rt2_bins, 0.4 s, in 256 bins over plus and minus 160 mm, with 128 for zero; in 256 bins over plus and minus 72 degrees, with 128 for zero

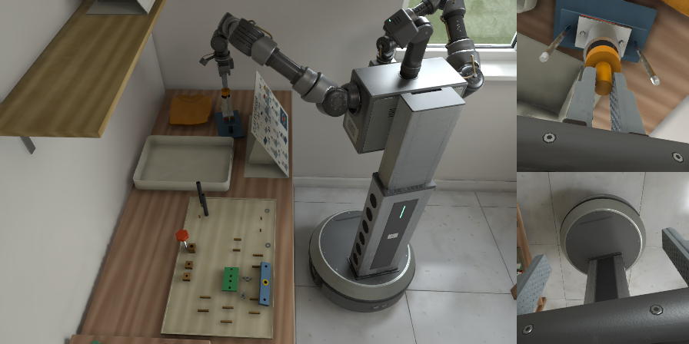R 377 -86 995, 0 0 -100, 0 -100 0, 110. L 473 605 1046, 0 0 -100, 100 -1 0, 15. Base. Camera -1019 742 2063, 67 -12 -73, -20 -98 -2

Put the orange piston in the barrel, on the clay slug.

0 128 128 128 128 128 128 0 127 128 119 128 128 128 226 128 128 128
